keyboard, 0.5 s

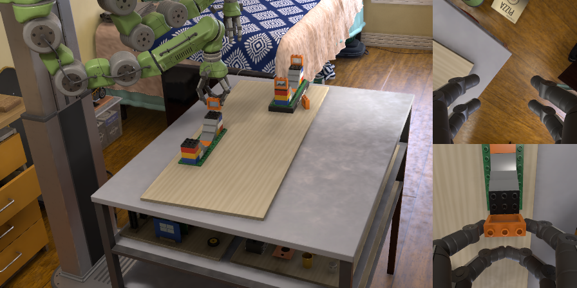R -59 799 1783, 0 100 0, -94 0 35, 40, tips 18 -28 146, 18 29 146, -18 5 139, -18 -5 139. L 18 744 2314, 0 100 0, -19 0 98, 65, tips 18 41 147, 18 -41 147, -18 -41 147, -18 41 147. Base. Camera 923, -3 48 88, 100 7 0

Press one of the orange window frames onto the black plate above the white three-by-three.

R> a1 f9 s1 x15
